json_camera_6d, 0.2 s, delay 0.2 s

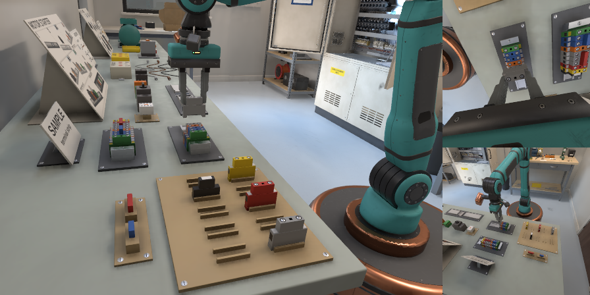R -66 -118 720, -5 91 41, -96 7 -28, 37. Camera 312, 5 -91 -42
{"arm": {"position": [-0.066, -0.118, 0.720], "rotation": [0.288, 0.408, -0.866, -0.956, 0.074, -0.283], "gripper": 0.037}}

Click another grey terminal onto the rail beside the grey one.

{"arm": {"position": [-0.071, -0.119, 0.744], "rotation": [0.288, 0.416, -0.863, -0.956, 0.074, -0.283], "gripper": 0.000}}
